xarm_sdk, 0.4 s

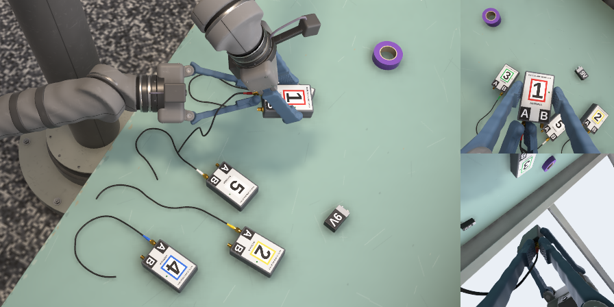R 580 74 168, 65 75 -8, -63 60 50, 7. L 632 111 174, 28 32 -91, 75 -66 0, 53. Camera 952 -343 1081, -31 31 -90, 69 72 1
right.set_servo_cartesian([580.0, 74.5, 167.6, 98.6, 59.6, 146.5])
right.set_gripper_position(45)
left.set_servo_cartesian([632.2, 110.7, 173.5, 179.9, -25.1, 48.8])
left.set_gripper_position(366)

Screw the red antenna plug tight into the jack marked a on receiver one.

right.set_servo_cartesian([579.6, 74.2, 167.7, 95.3, 24.4, 141.5])
right.set_gripper_position(0)
left.set_servo_cartesian([632.2, 110.7, 173.9, 179.9, -25.1, 48.7])
left.set_gripper_position(300)
